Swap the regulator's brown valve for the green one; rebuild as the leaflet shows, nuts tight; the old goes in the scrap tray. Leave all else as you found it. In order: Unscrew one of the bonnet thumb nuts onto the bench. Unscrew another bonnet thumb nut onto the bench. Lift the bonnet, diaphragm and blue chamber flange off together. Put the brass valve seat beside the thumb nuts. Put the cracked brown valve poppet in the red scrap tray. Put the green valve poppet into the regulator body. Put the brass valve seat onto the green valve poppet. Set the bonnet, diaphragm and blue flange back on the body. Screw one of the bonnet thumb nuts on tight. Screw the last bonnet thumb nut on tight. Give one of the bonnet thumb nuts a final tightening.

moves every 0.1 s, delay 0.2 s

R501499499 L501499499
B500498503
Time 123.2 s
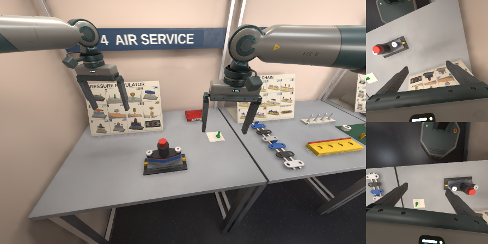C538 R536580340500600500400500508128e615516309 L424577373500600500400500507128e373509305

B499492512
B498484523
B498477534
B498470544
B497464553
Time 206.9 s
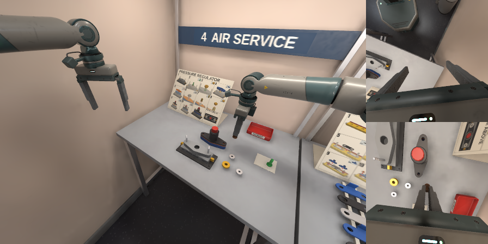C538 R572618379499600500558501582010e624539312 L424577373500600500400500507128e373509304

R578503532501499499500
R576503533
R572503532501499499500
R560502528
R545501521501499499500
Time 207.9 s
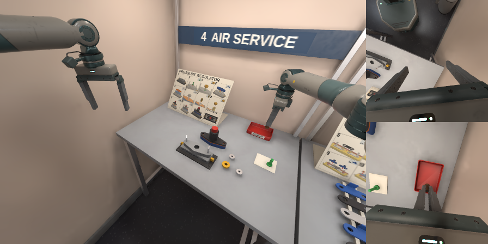C538 R623621400499600500556501583010e621549315 L424577373500600500400500507128e372509304

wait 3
R498499499
hold
R498499499
hold
hold
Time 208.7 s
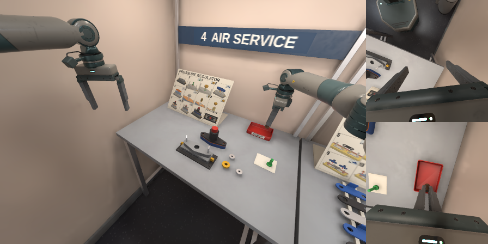C538 R622621401499600500556500583010e621549315 L424576373500600500400500507128e373509304

hold
R500510498
R500521498
R500529498500500499500
R500530498
R500522498
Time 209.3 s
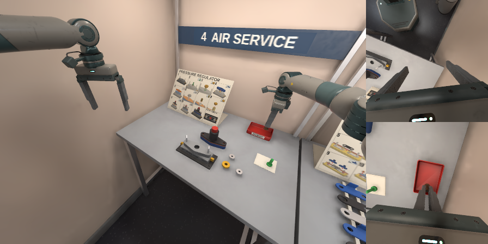C538 R622625401499600500556500583010e621550315 L424576373500600500400500507128e373509304

R500512498
R500505498
R499501498500500500526
hold
R499499499
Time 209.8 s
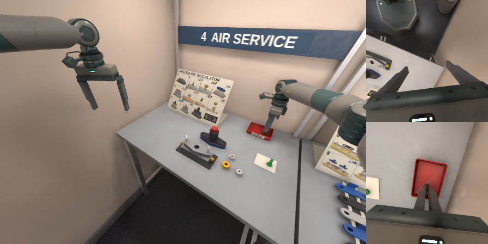C538 R622633401500600500556500583013e621555315 L424576373500600500400500507128e373509304

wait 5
R500498498
hold
hold
R500499498
hold
hold
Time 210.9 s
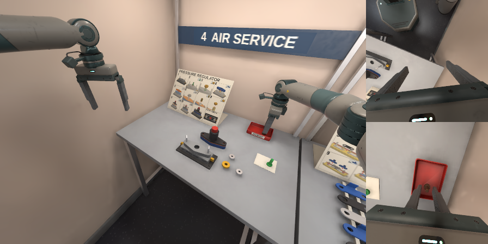C538 R622632401500600500556500583036e621555315 L424576373500600500400500507128e373509304

R500489498
R499479496
R495474483e515481488
R489477467
R483483451500501500500
R480489441
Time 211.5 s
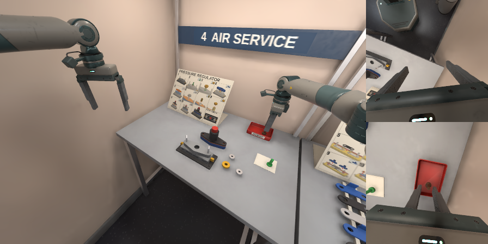C538 R622627398501600500556500583036e623551314 L424577373500600500400500507128e373509304

R476493433500502501500
R474495426
R471496421
R471496419499502501500e532496455
R473496427e525497462
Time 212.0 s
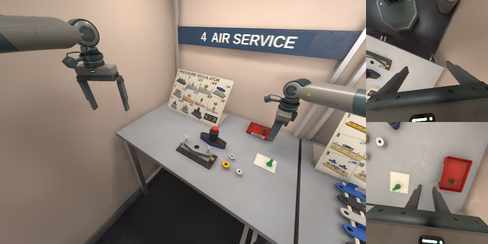C538 R612623373501600501557498582036e642545295 L424577373500600500400500507128e372509304

R478497440498502501500e517497472
R485499459
R492499477
hold
hold
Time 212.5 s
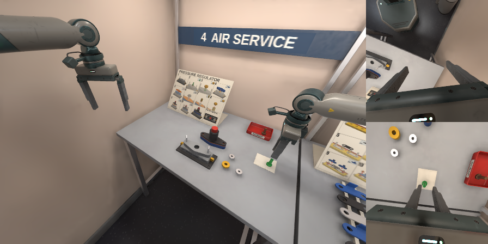C537 R603622348501600501559499581036e653543279 L424577373500600500400500507128e373509305

R499499498
hold
R499501499
R499508499
R499516499
R499522499
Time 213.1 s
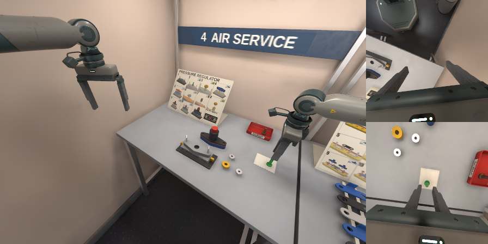C538 R603622346500600500559500581036e653543278 L424577373500600500400500507128e373509305

R499525499
R500521499
R500515499
hold
hold
